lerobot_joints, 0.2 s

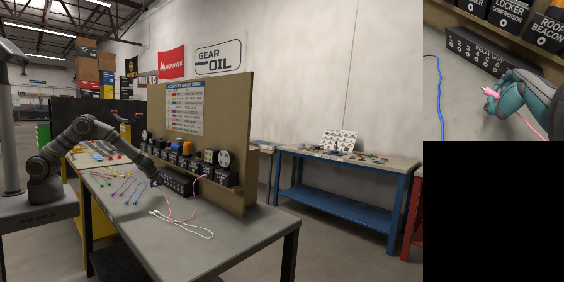R joints 36 38 9 96 56 39 -68, 542 -117 935, -2 40 -92, 100 6 0, 2, tips 15 28 90, 15 49 91, 5 37 54. Torso joints 579. Base. Camera 11 -1221 1383, 63 76 -15, 77 -64 4
{"j1.pos": 36.0, "j2.pos": 37.5, "j3.pos": 9.0, "j4.pos": 95.5, "j5.pos": 56.3, "j6.pos": 38.8, "j7.pos": -68.0, "grip.pos": 3, "thumb_x.pos": 14.5, "thumb_y.pos": 28.1, "thumb_z.pos": 89.7, "index_x.pos": 15.2, "index_y.pos": 49.4, "index_z.pos": 91.1, "middle_x.pos": 5.1, "middle_y.pos": 36.5, "middle_z.pos": 54.3, "t1.pos": 578.6, "forward.pos": 0.0, "left.pos": 0.0, "turn_left.pos": 0.0}

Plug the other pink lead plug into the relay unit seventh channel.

{"j1.pos": 28.7, "j2.pos": 28.1, "j3.pos": 2.3, "j4.pos": 98.3, "j5.pos": 48.1, "j6.pos": 37.8, "j7.pos": -47.1, "grip.pos": 0, "thumb_x.pos": 16.5, "thumb_y.pos": 42.9, "thumb_z.pos": 81.6, "index_x.pos": 18.2, "index_y.pos": 35.4, "index_z.pos": 82.8, "middle_x.pos": 5.1, "middle_y.pos": 37.5, "middle_z.pos": 52.6, "t1.pos": 578.5, "forward.pos": 0.0, "left.pos": 0.2, "turn_left.pos": 0.0}
